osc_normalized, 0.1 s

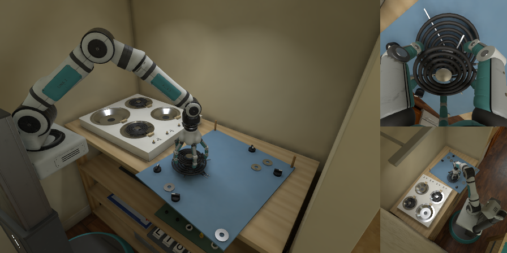R 460 -415 96, -2 1 -100, -10 -100 0, 129, tips 0 -73 147, 69 -23 146, 42 58 147, -42 58 147, -69 -22 146. Base. Camera -267 -853 761, 74 44 -51, 53 -85 2

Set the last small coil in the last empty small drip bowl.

[0.105, 0.127, 0.016, 0.004, 0.009, -0.076, -0.44, 0.000, 0.000, 0.000, 0.000, 0.000, 0.000, 0.000, 0.000, 0.000, 0.000, 0.000, 0.000, 0.000, 0.000, 0.000, 0.000, 0.000, 0.000]
